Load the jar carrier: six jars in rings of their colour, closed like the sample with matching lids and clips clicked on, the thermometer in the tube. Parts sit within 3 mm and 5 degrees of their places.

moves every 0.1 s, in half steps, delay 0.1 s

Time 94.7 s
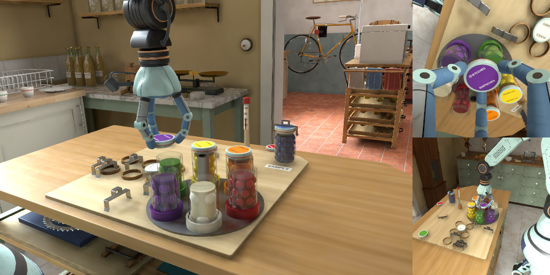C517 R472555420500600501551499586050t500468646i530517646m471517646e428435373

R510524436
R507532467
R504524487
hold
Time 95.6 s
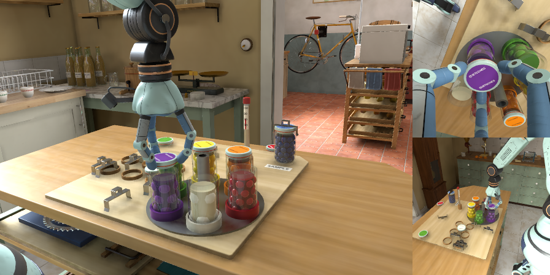C517 R474560408500600500551500586050t500468646i530517646m471517646e429434369

R499508494
R498510498
R498510500
R500510500
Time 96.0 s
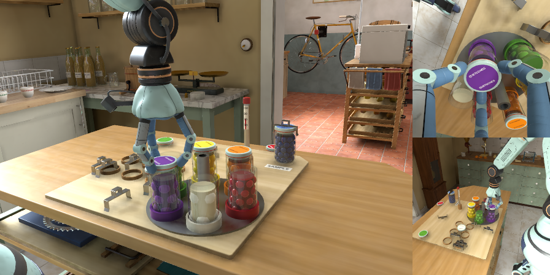C517 R474562407500600500551500586050t500468646i530517646m471517646e430435370

R500510500
R500510500
R500510500
R500508500
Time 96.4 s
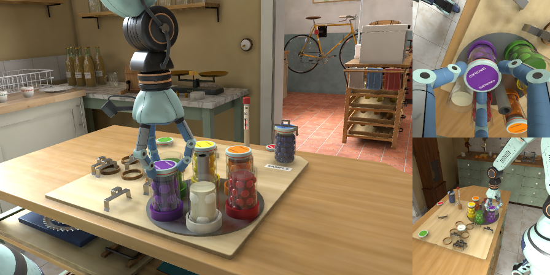C517 R474564407500600500551500586050t500468646i530517646m471517646e431435371

R500504500
R500502500
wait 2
Rt500505499i493496498m507496498
R500500500t500501500i499500500m501500500
Rt500498500i502501500m498501500
